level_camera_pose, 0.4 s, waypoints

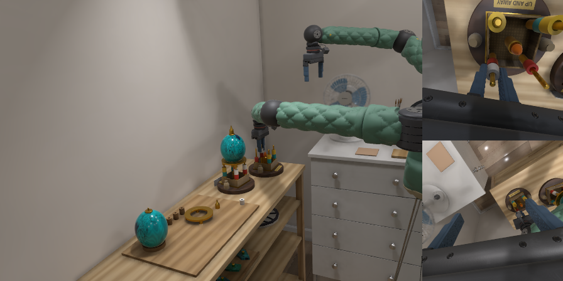R 486 316 1915, 0 100 0, -74 0 -67, 110. L 215 712 2030, 0 100 0, -63 0 -78, 21. Base. Camera 1644, -3 30 95, 100 9 0
R621579729500600500426500433110 L554678757500600500437500422021 B500500500

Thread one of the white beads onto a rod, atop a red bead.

L554679757500600500437500422036 B500499500
